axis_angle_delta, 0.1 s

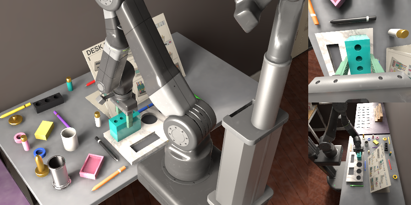R 390 16 884, 0 1 -100, 100 0 0, 50. Base. Camera -517 577 1926, 59 -45 -67, -62 -78 -2

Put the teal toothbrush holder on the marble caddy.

position: 0.0 -0.1 -0.6; gripper: 6.5
base: 0.0 0.0 0.0
